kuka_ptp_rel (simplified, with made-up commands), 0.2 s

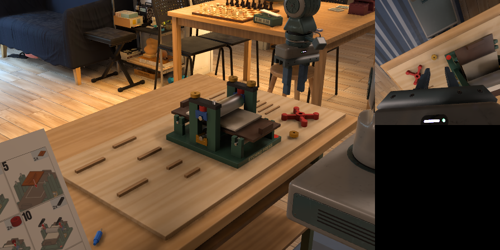R joints 67 15 48 134 -17 37 14, 372 -136 160, 1 1 -100, 35 94 1, 37. Torso joints 543. Base. Camera -227 935 615, 61 -67 -42, -74 -67 -2

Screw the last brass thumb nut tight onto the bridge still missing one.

PTP_REL {A1 -4.94, A2 4.87, A3 -5.96, A4 1.82, A5 -7.91, A6 -5.67, A7 3.85}
